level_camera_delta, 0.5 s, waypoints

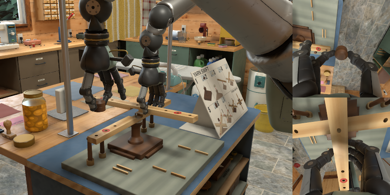R 17 355 983, 0 100 -1, 58 1 81, 30, tips 0 -25 144, 23 23 147, 0 23 146, -23 23 146. L -118 250 732, 0 100 1, -48 1 -88, 27, tips 0 24 145, 23 -79 145, 0 -21 146, -23 -79 145. Base. Camera 548, 0 31 95, 100 -2 0

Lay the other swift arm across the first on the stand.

R497507503501495500485t500522491i500488496m500488496r500488496 L500500500500500500486t500485494i500500500m500523491r500500500 B500500500
